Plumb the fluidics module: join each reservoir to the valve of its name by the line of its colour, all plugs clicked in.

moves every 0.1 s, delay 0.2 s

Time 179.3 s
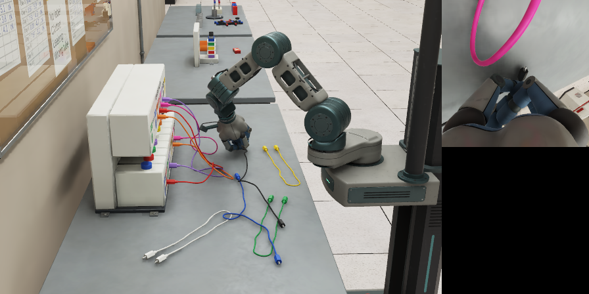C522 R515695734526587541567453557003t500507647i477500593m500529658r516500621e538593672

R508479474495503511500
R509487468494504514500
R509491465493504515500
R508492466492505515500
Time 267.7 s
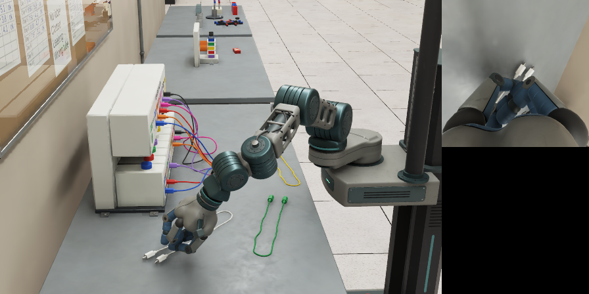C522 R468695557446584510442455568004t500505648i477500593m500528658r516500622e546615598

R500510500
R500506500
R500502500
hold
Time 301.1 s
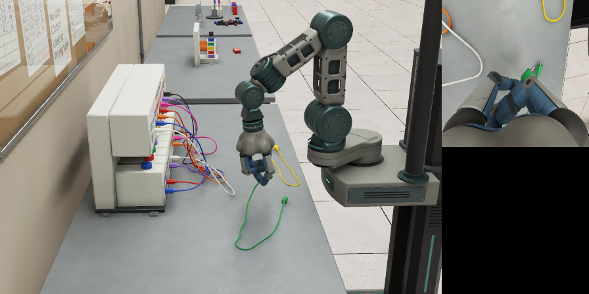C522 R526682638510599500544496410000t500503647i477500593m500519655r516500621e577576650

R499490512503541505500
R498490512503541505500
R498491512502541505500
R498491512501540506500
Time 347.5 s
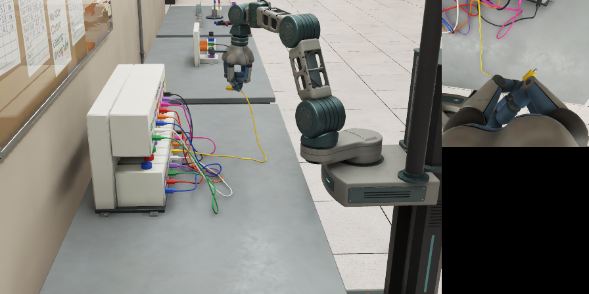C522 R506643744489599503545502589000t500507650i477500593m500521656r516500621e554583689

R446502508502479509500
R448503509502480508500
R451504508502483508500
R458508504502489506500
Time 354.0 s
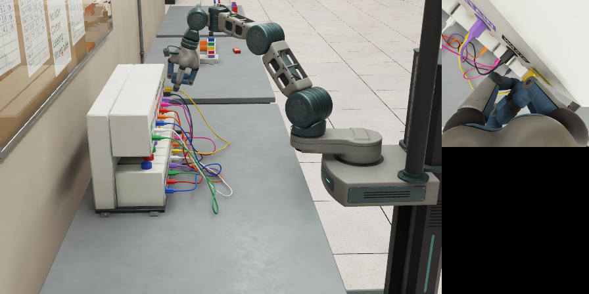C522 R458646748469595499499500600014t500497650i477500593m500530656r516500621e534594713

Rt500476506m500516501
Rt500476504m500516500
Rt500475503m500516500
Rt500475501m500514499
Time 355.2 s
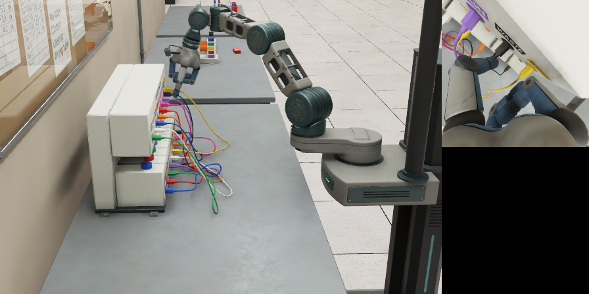C522 R459646752469595500501500600102t500442657i477500593m500562657r516500621e535595714

R504488484t500463493
R514482484
R526477485t500467493
R542476483t500485497
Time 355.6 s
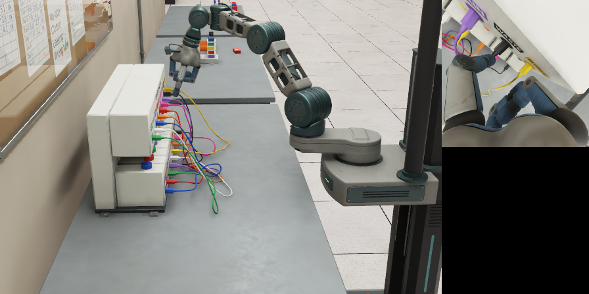C522 R460644753470595502503499600109t500435658i477500593m500562657r516500621e536593712

R559475482497494499500t500497498
R499496499500502502500t500504499
R465520516
R473521506498500499500
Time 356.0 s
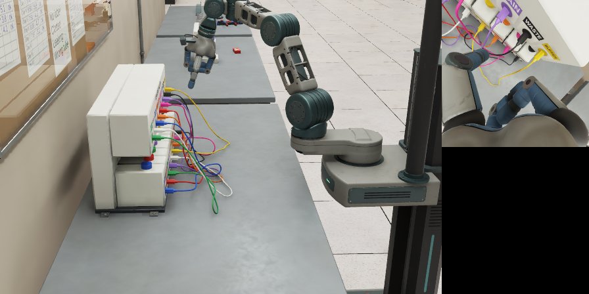C522 R472635750468594507505495600115t500429657i477500593m500562657r516500621e542588705

hold
hold
R500501500
R504498499
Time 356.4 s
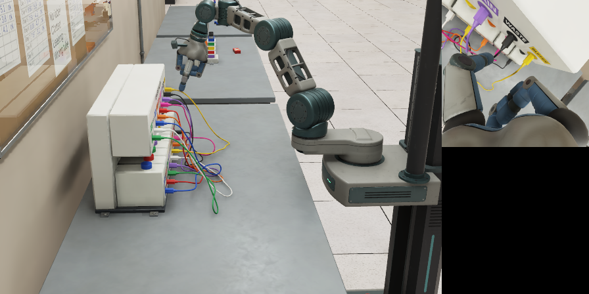C522 R466640752468595505506496600111t500432657i477500593m500562657r516500621e539590708

R511493499
R510495499
R508496499
R511496499500499499500
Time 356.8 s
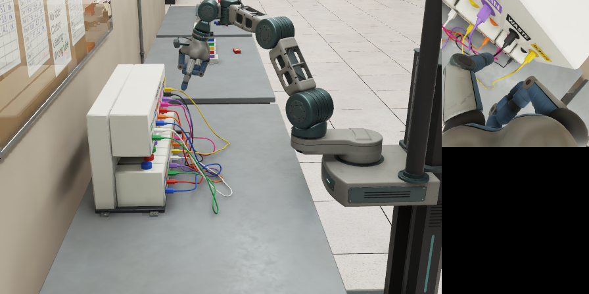C522 R468638752468595505506496600111t500432657i477500593m500562657r516500621e542588707

R516496499e507496499
R521497499499499499500e511496496
R526498497499499499500e514493493
R529498496499498498500
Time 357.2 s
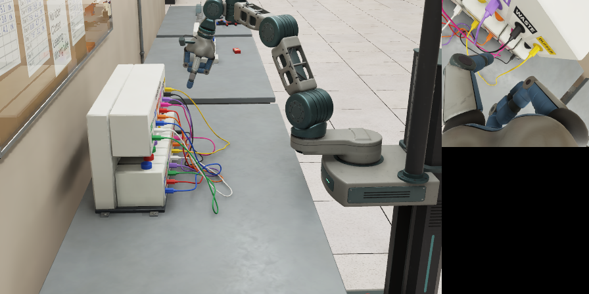C522 R475637751469595505505497600111t500432657i477500593m500562657r516500621e545586705

R530499496499498498500
R531500497499499498500
R531500496499499498500
R530499496499498498500
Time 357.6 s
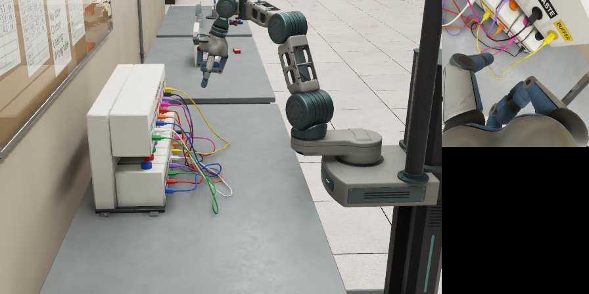C522 R488636750471596503502498600111t500432657i477500593m500562657r516500621e552583700

R530499497499498498500
R530499497498498498500
R530499496
R529500497499499498500
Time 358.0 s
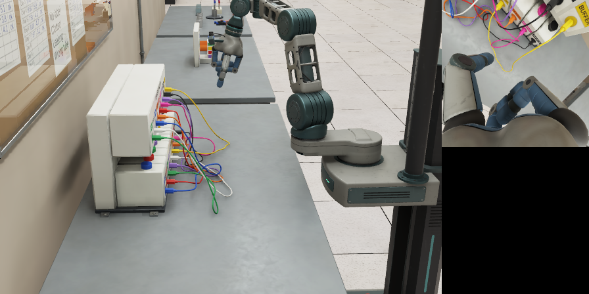C522 R501635748473596501500499600111t500432657i477500593m500562657r516500621e558580696

R524500497499499498500
R517500498499499498500
R508501499
R502500499
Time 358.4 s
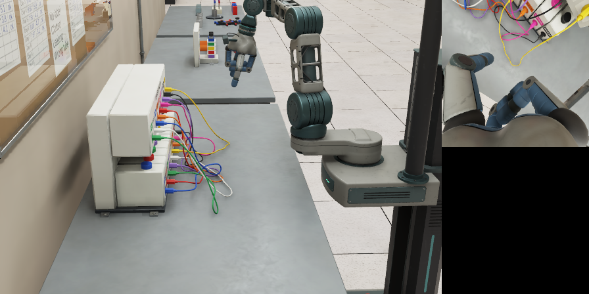C522 R511635746475597499498500600111t500432657i477500593m500562657r516500621e562578693

hold
R500500501
Rt500511501m500489500
Rt500525502m500487502
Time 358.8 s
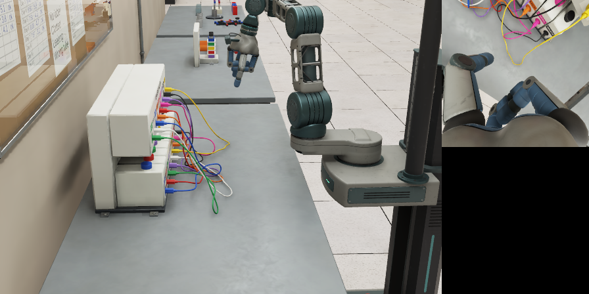C522 R512635746475597499498500600111t500432657i477500593m500562657r516500621e562578693

Rt500525502m500492504
Rt500525500m500488502
Rt500519498m500485500
Rm500483498
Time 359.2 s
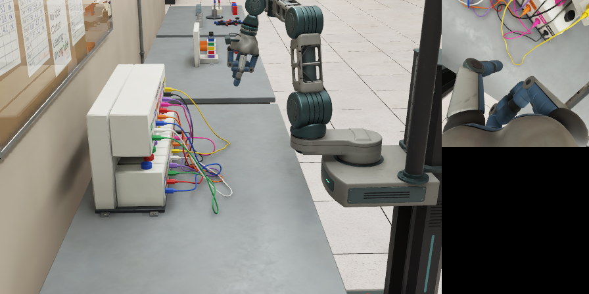C522 R512635746475597499498500600073t500459659i477500593m500551660r516500621e562578694

Rt500506499m500483498
Rm500485498
Rm500486498
Rm500486497
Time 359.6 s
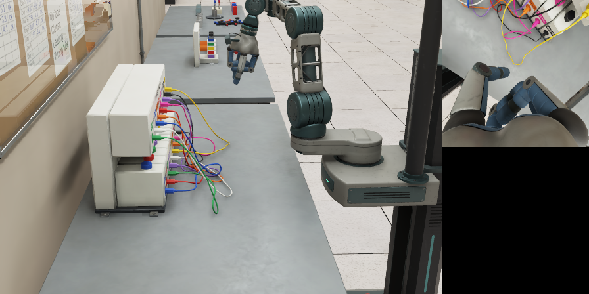C522 R512635746475597499498500600041t500472657i477500593m500531658r516500621e562578694

Rm500486496
Rm500486496
Rm500486495
R499500500m500486495
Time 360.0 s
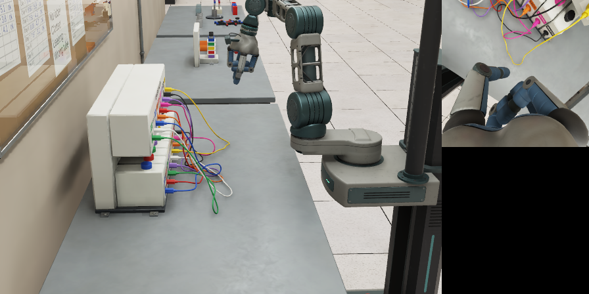C522 R512635746475597499498500600025t500472657i477500593m500515655r516500621e562578694

R493500499m500487494
R485500497500500501500m500489495
R472501494500500502500
R460502492500500502500
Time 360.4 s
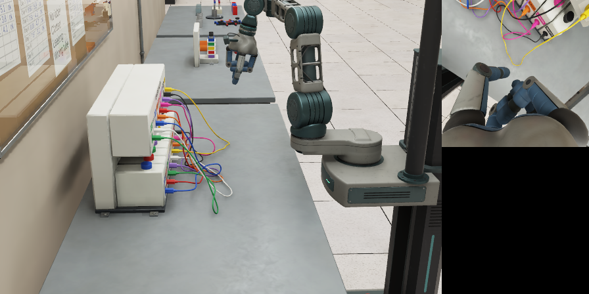C522 R509635746475597499498500600009t500472657i477500593m500500648r516500621e561578694

R451502490500500502500
R447501489500500503500e477510509
R447501490500500503500
R448502490500500503500
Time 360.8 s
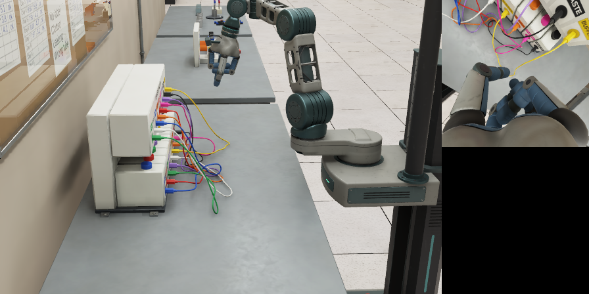C522 R489636742472596499498501600006t500472657i477500593m500496647r516500621e554581698

R455503492501500503500
R464504494
R472505496500500502500
R478508500
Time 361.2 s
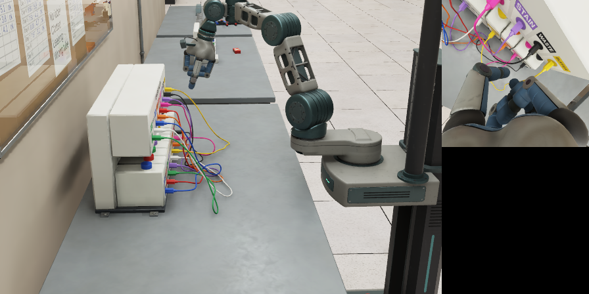C522 R470638738470595499498500600006t500472657i477500593m500496647r516500621e544586702

R483509501
R486507498
R490504499
R495501501
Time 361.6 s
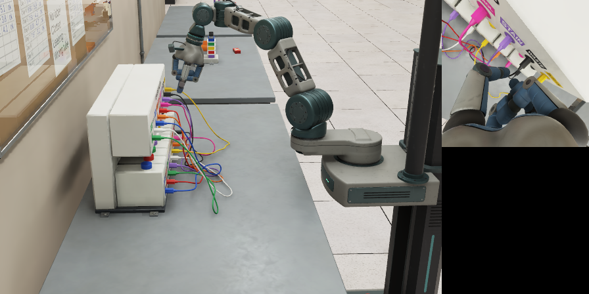C522 R462641738469595498498501600006t500472657i477500593m500496647r516500621e539589704

hold
R500500500
hold
hold
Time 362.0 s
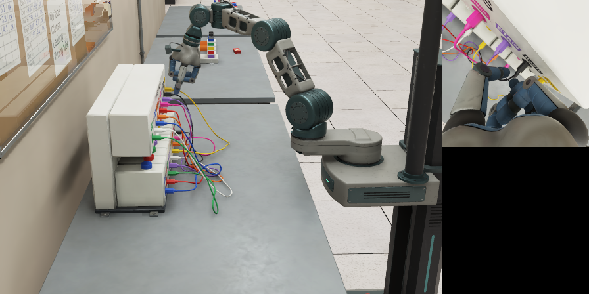C522 R460641738468595499498501600006t500472657i477500593m500496647r516500621e538589704

R498504502501501500500
R495508503
R494510502500501499500
R496510505500502499500
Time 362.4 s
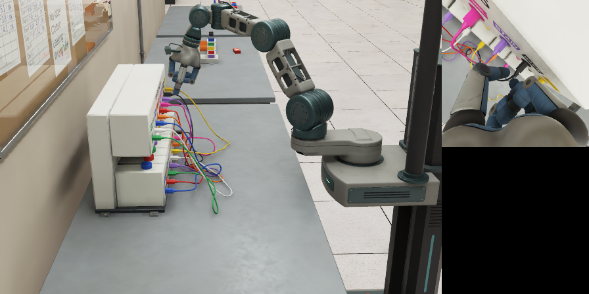C522 R459643739468595500499500600006t500472657i477500593m500496647r516500621e537590703

R498509505e496508497
R499506502e498507497
hold
hold
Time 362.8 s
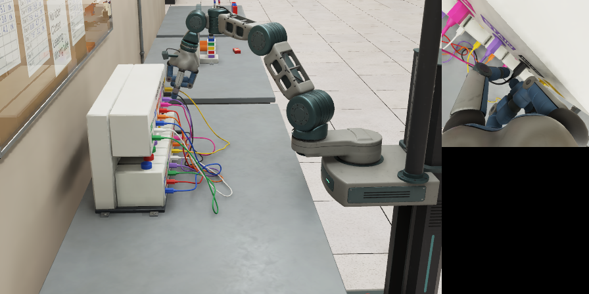C522 R458647740469595500500500600006t500472657i477500593m500496647r516500621e535593703

hold
hold
hold
Rt500504501
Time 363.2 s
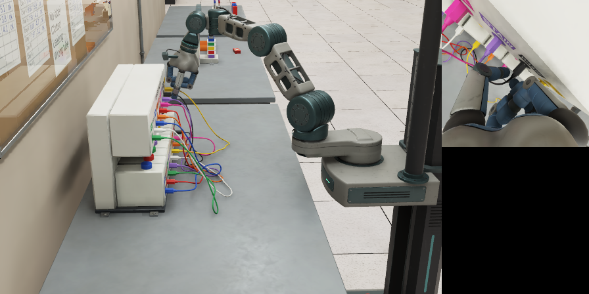C522 R458647740469595500500500600005t500472657i477500593m500496647r516500621e535593703

hold
Rt500511496
Rt500511495
Rt500511495
Rt500510495
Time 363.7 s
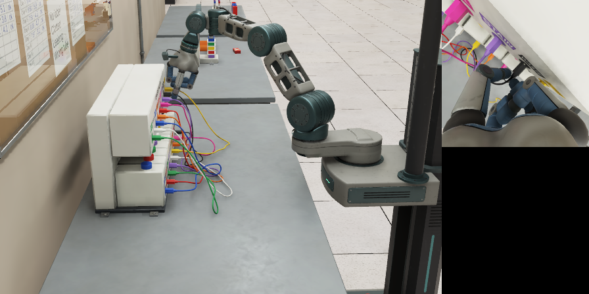C522 R458647740469595500500500600000t500478657i477500593m500496647r516500621e535593703

Rt500510495
hold
hold
Rm500498499
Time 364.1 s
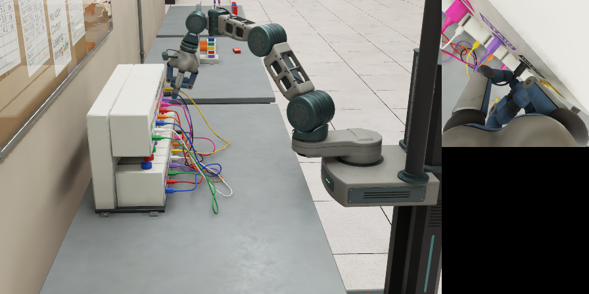C522 R458647740469595500500500600000t500481656i477500593m500497647r516500621e535593703

R499499500
R498499500m500497499
R497499500
R497499499m500496499
R496499499
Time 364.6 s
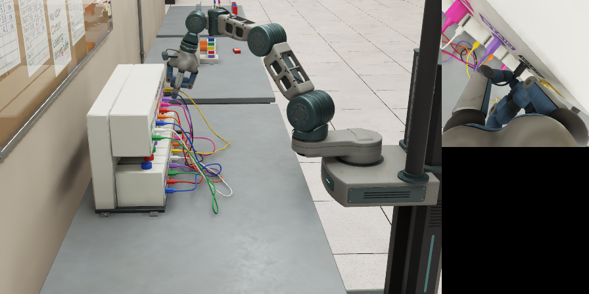C522 R458647740470595500500500600000t500481656i477500593m500497647r516500621e535593703

hold
hold
hold
R493499498
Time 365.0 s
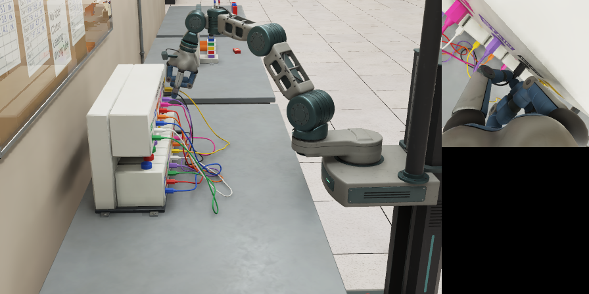C522 R458647740470595500500500600000t500481656i477500593m500496647r516500621e534593704

R491499497
R491499496m500500499
R492500497
R495500498
R498500499m500499499
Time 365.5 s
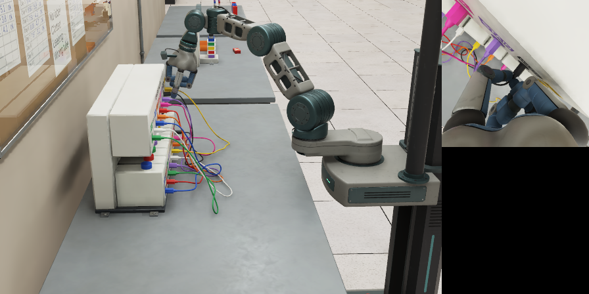C522 R457647740470595500500500600000t500480656i477500593m500497647r516500621e534593704

R500501499
R502501499m500497500
R502500499
hold
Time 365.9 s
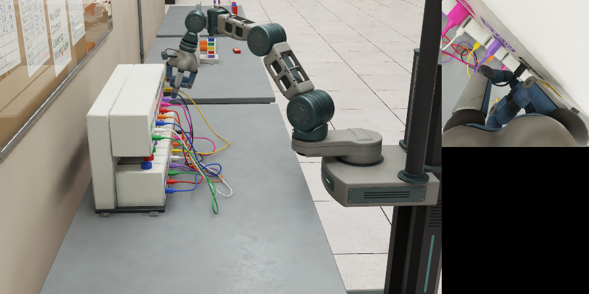C522 R458647740469595500500500600000t500482655i477500593m500498646r516500621e535593703

hold
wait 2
Rt500489500i499500500m500499499r499500500
Rt500490498i500500501r500500501
Rt500492497i500500501m500498498r500500499
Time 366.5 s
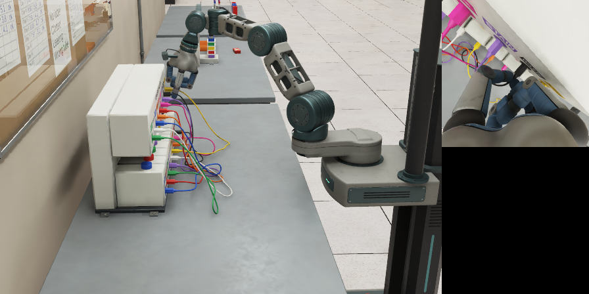C522 R458647739469595500500500600000t500481655i477500593m500497647r516500621e535593702

Rt500496500i500500501m500499499
Rt500499503r501500498
Rt500500504
hold
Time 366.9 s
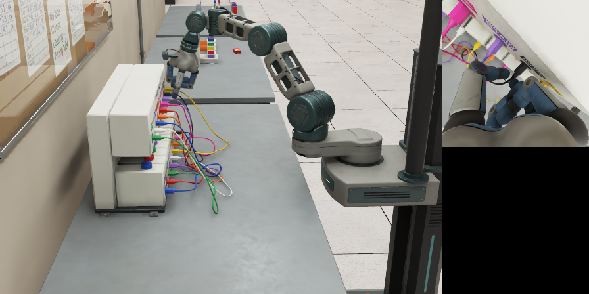C522 R458647740469595500500500600006t500471654i477500593m500496647r515500623e535593702

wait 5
R499500499
hold
hold
hold
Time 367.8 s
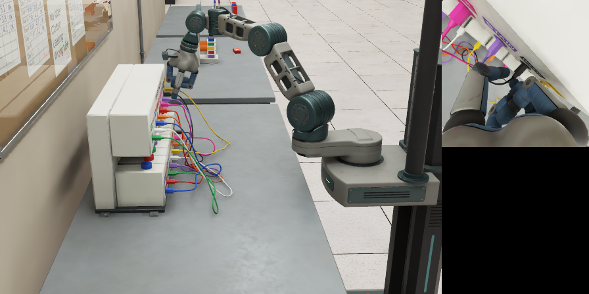C522 R458647739469595500500500600006t500472657i477500593m500496647r515500623e535593702

R503495500
R507491500
R513486500
R520484501500500500500
R530484501
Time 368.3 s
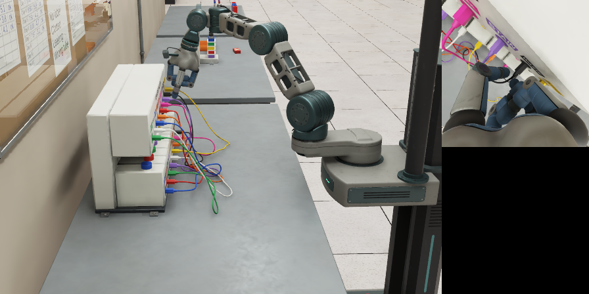C522 R460644739469595500500500600006t500472657i477500593m500496647r515500623e537590702

R539486500
R545489498500500498500
R548494496500499496500
R549496496500499496500e522491483
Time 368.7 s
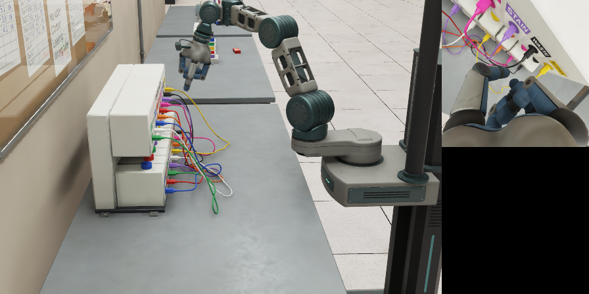C522 R474637739469595501500499600006t500472657i477500593m500496647r515500623e548584697

R548497496500499496500
R549498495499499496500
R548498496499499495500
R544498497
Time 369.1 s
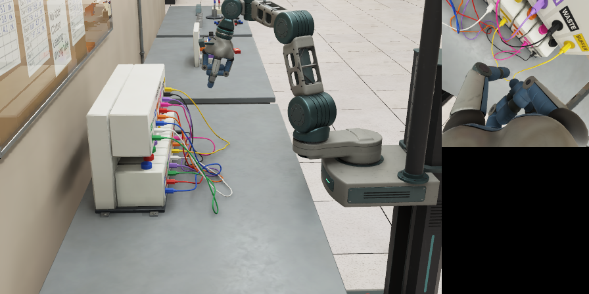C522 R495635737473596501499499600006t500472657i477500593m500496647r515500623e558580688

R538498497500500496500
R528499497
R517500499
R507500500
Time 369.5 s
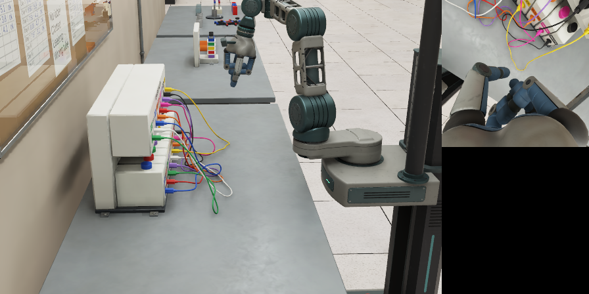C522 R513634736478597501498499600006t500472657i477500593m500496647r515500623e563577682

R502500500
hold
hold
R500500500500500499500t500477501m500515508
